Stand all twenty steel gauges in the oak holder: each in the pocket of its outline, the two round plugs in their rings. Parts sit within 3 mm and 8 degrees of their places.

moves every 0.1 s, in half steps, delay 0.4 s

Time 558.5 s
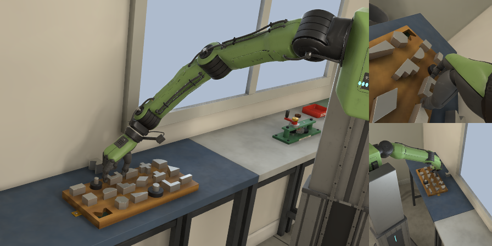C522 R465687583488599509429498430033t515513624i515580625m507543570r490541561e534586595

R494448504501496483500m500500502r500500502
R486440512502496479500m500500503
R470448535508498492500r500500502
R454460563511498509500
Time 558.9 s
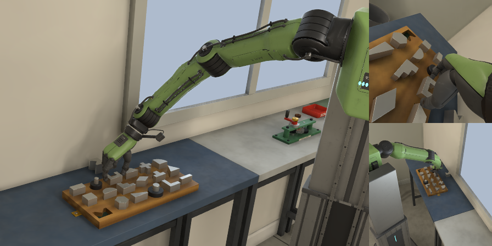C522 R465684583492599510429501430034t515513624i515580625m507544571r490540563e532581595

R448464580513498521500m500500501r500500501
R451466584514498523500
R455466579517500522500
R459466570515500520500
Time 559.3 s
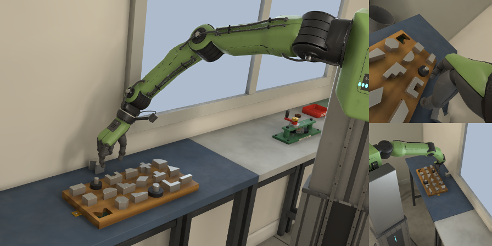C522 R458673590497599515431509428033t516513624i515580625m507544573r490540565e526573593

R468472554513500516500
R480482537510500513500
R489490519
hold
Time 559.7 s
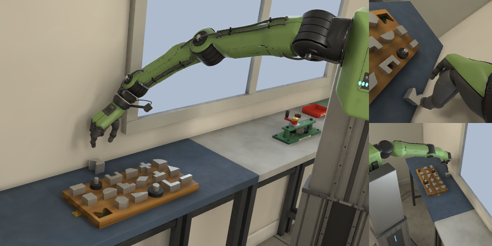C522 R448665607481595525430505429033t516513624i515580625m507544574r490540566e527577593

hold
hold
hold
R500502500
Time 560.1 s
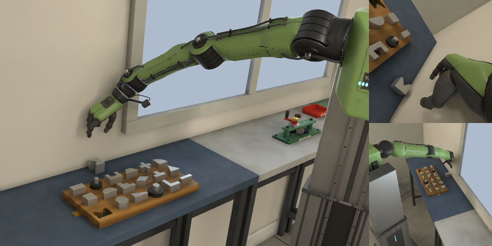C522 R445663613476592529430504429033t516513624i515580625m507544574r490540566e527578592

R500510500e500512500
R500526500e500528500
R500542500e500542500
R500550500e502550501
R500550500e503550499
R499542502e500546500
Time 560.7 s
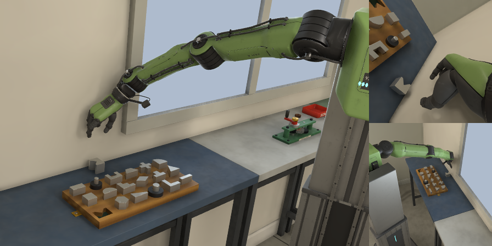C522 R445664612476592529430504429033t516513624i515580625m507544574r490540566e527581592

R499528502e498534499
R500512500
hold
hold
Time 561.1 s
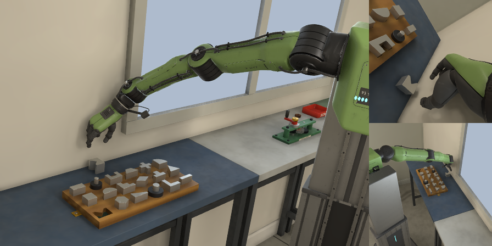C522 R445675612476592529430504429033t516513624i515580625m507544574r490540566e528591592

hold
hold
R504510495t500505500i500495500
R508522491501500503500t500503500i500496500
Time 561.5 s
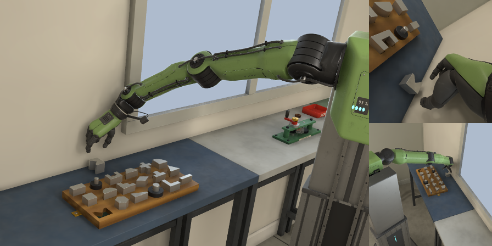C522 R445677613476592529430504429033t516513624i515580625m507544574r490540566e527593592

R510532487t500506500i501494500m500500499
R513538486502500505500t500502500i500497500m499500500
R508538491503498508500t499504500i499496500
R505536498504500511500t499504500i499496500m500500501
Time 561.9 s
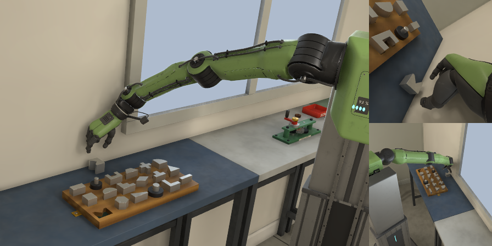C522 R446679612476592529430504429030t516515624i515578625m507544574r490540566e528594592

R503528499502500510500
R501520498501500507500t500501500i500499500
Rt501507499i501492499m500500499r500500499
Rt500502500i500499500m499500500r500500501
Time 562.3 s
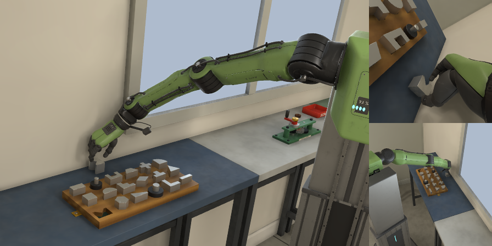C522 R447686610471591531430502428024t515519624i515573625m506544574r490540566e531600591

Rt501505499i501494499m500500499r500500499
Rt500499500i500503500m500500501r500500501
Rt500502500i500497500
Rt499502501
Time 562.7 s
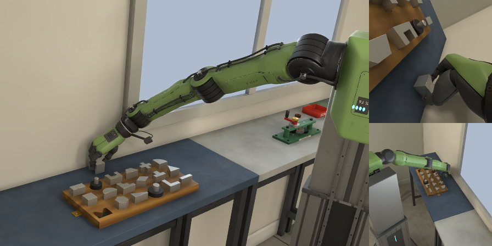C522 R447690610467589532430500429019t515523624i515570625m506544574r490540566e532604590

hold
R502500501t500504500i500496500
Rt500505500
Rt500501500i500496500
Ri499500500
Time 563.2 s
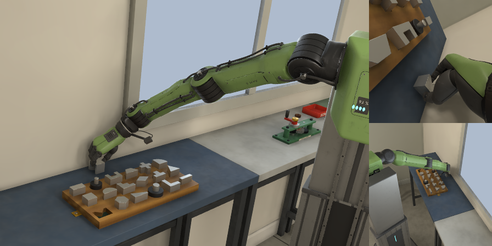C522 R447690610467589532430500429012t515527624i516565625m506543574r490540566e531604590

Rt501507498i501494498m500500499r500500499
Rt502515496i502487496m500500497r500500497
Rt502519494i503483494
Rm500500497r500500497
Rt501518494i502483494m500500497r500500497
Rm500500497
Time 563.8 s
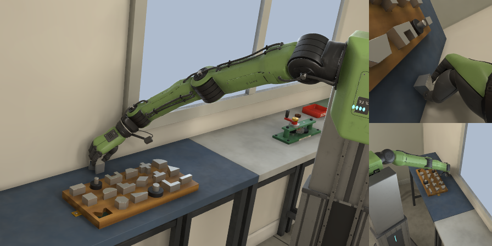C522 R448690610467589532430500429008t515530624i516562625m506543574r490540566e532604590

Ri503483494m500500497r500500497
Rm500500497r500500497
hold
R498496499m500500497r500501497
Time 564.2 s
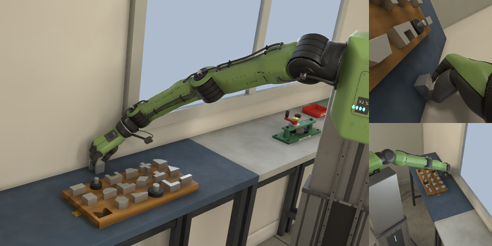C522 R448690610467589532430500429006t515531624i515562625m506544569r490540561e532604590

R498484499500498496500
R496464500498498490500m500500497
R493434501492496483500m500501498r500501499
R493416501490494478500
R491424496498488484500
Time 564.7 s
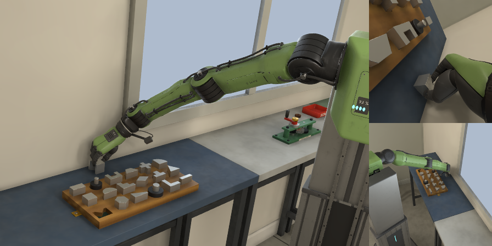C522 R447690610468589531430500429006t515531624i516562625m507544566r490541558e531602591

R483450484504484495500
R462476456504496506500
R446492429501512513500
R441500420498524519500
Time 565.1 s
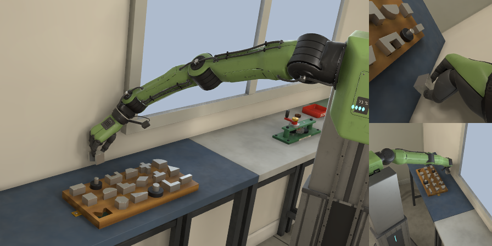C522 R446676610478594526433505426006t515532624i516562625m507545563r490542556e526590592

R446502427499530523500
R455500437498532525500
R464496443498532525500
R473496445499532523500
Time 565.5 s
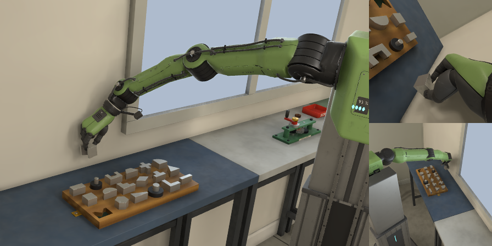C522 R439672602475593528434504425006t515532624i516562625m507545563r490542556e523587590

R482496445499532523500
R491496444498532521500
R499494445498534519500
R509496447499536517500
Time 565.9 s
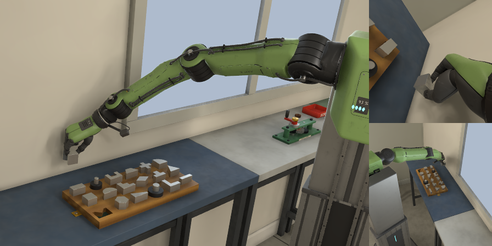C522 R428673587466588534418490444006t515532624i516562625m507545563r490542556e521588586

R516496448498536514500
R522496449496536509500
R527496448496538505500
R533498449497540501500t503517495m500500499r500501499
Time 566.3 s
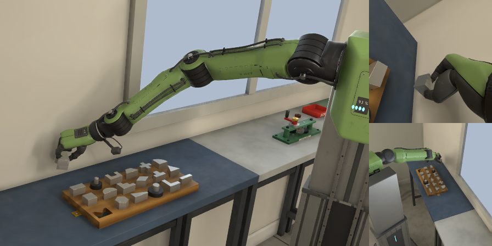C522 R427672575463583542409476466006t515532624i516562625m507545563r490542556e522594584

R538498451496538498500
R542498453495538496500
R544496454494538493500
R544496454493538491500
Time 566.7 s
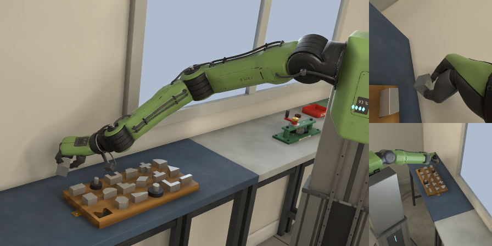C522 R431672565471582549405470493006t515532624i516562625m507545563r490542556e524604578

R545498456494536489500
R547498457494536489500
R549496458492536488500
R549496456492536488500
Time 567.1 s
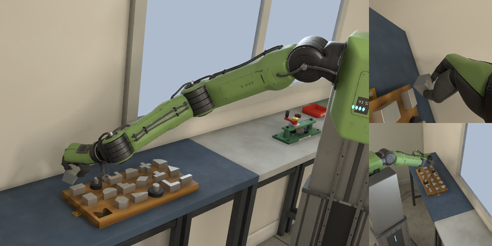C522 R440672556486584552405474518007t516531624i516561625m507545562r490543555e524611571

R549496456493536486500
R549496458495534487500
R545496461494532489500
R536496467497526492500
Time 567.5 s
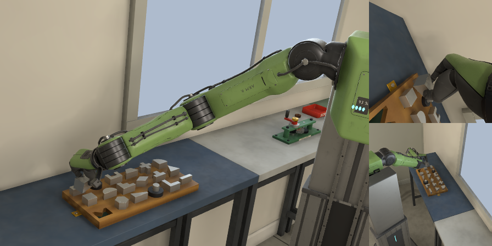C522 R451673545510587548413484547007t516531624i516561625m507545562r490543555e524617556

R525496478499518493500
R514496488500508496500t500518494
hold
R500498500500500500500
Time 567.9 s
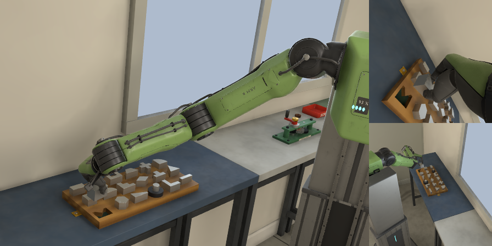C522 R462672536528588539426494567007t516531624i516561625m507545562r490543555e524619546

R500498500
R503500499
R504508500499500506500
R504518502498500510500
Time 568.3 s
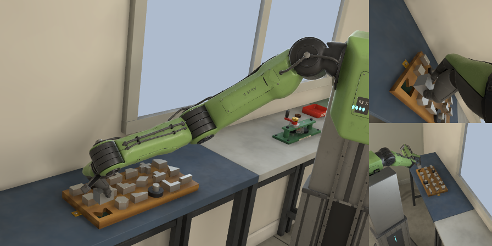C522 R464672534532587537430496571007t516531624i516561625m507545562r490543555e524619544

R503530503497500507500
R501540503495500502500
R501536503496500500500
R500526500
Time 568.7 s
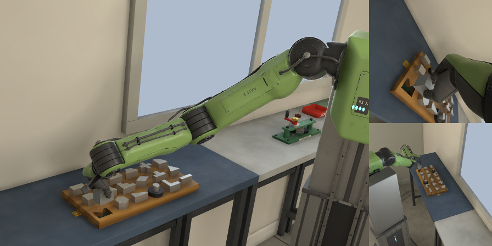C522 R465674534530588537430494571006t516531624i516562625m507545562r490543555e525620545

R502518501497500501500
R502514501
R500506500
hold
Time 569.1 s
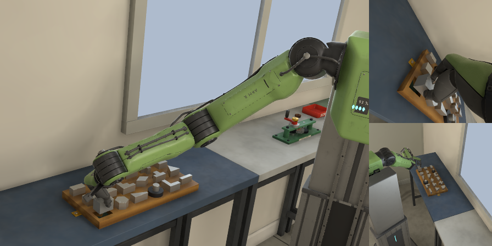C522 R465682534529590534430495572006t515531624i516562625m507545562r490543555e527622544

R501498498500500500500
hold
hold
R500502500
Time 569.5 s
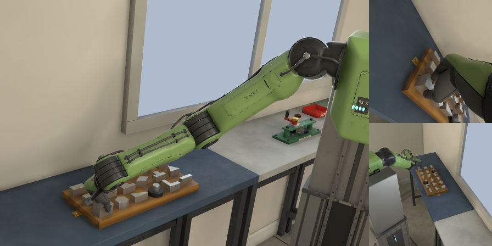C522 R465685535528590533430496572006t515531624i516562625m507545562r490543555e527622544

R500506500
R500508500498500499500
R500506500
hold
R502498501499500502500
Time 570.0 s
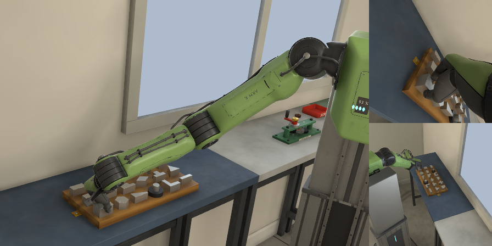C522 R465686535529590532430497572006t515531624i516562625m507545562r490543555e527623543

hold
R500498500
hold
hold
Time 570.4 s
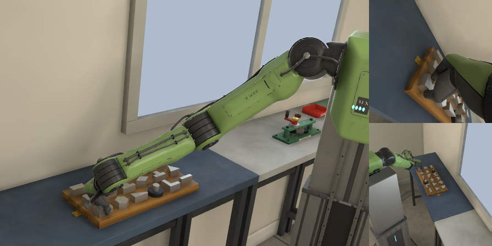C522 R465687535529590532430497572006t515531624i516562625m507545562r490543555e527623543

R503500499t501513496i501487496
Rt500504499i500496499
Rt500499500i500501500
Rt500498500i501502500
Rt500497500i500503500
Rt500496500i500504500
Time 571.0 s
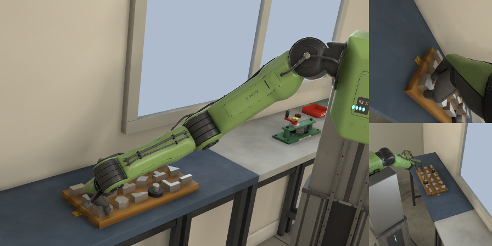C522 R465687535528591531430497572007t515531624i516562625m507545562r490543555e527623543

Rt500494500i499506500m500499505r500498504
R500498500m500499506r500499505
Rm500501507r500499505
Rm500500506r500499506
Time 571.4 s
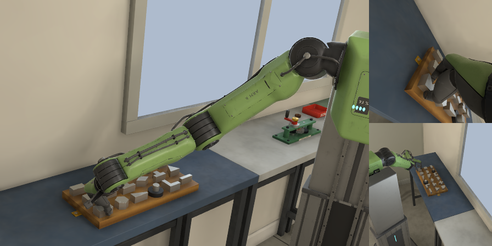C522 R465687535528591531430497572011t515529624i516565625m507545562r490543555e527623543

R500500500m500500502r500499505
Rm500500502r500499504
Rm500500502
Rr500500501
